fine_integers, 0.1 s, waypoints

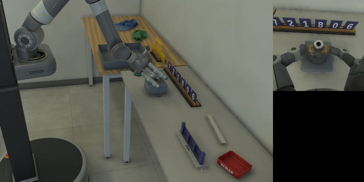R 690 -208 118, 81 -14 -58, -17 -99 0, 55, tips 0 -41 164, 30 125 157, 0 37 164, -30 125 157. Base. Camera -16 -1429 829, 37 78 -51, 91 -41 4
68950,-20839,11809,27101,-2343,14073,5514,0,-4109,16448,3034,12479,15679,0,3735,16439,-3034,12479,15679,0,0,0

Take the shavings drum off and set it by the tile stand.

68869,-20827,11860,27151,-2327,14138,3803,0,-2499,16441,3034,11758,16301,0,1216,16065,-3034,11758,16301,0,0,0
